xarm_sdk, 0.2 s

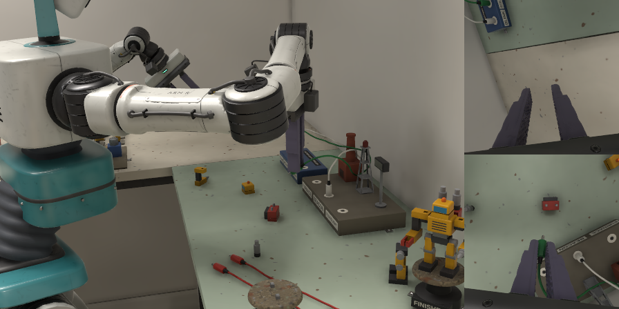R 432 -323 942, 6 8 -99, 87 49 9, 12. L 549 209 955, 59 -22 -77, -66 41 -63, 31. Base. Camera -328 -1183 1348, 54 78 -31, 81 -59 -5
right.set_servo_cartesian([432.1, -323.1, 942.1, 174.6, -2.1, 119.5])
right.set_gripper_position(78)
left.set_servo_cartesian([548.9, 208.9, 954.5, -141.0, 5.7, -117.5])
left.set_gripper_position(204)
base.move(0.0, 0.0, 0.0)

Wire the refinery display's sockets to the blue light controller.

right.set_servo_cartesian([445.4, -316.9, 938.8, 174.6, 12.0, 123.5])
right.set_gripper_position(0)
left.set_servo_cartesian([548.6, 208.7, 954.7, -141.0, 5.7, -117.5])
base.move(-0.1, 0.0, 0.0)
